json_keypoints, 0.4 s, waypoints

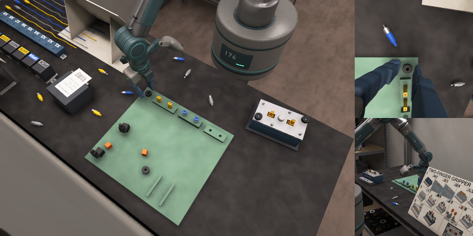R 529 -202 43, -13 4 -99, -95 29 13, 32. Base. Camera 948 195 810, -41 -27 -87, -53 85 -1
{"arm": {"points": [544.0, -206.7, 161.8, 553.5, -209.3, 39.3, 503.9, -194.2, 46.3]}, "base": [0.0, 0.0, 0.000]}

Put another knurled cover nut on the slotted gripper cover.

{"arm": {"points": [542.1, -200.4, 156.7, 552.1, -203.4, 34.3, 502.6, -187.9, 41.1]}, "base": [0.6, 0.1, 0.000]}
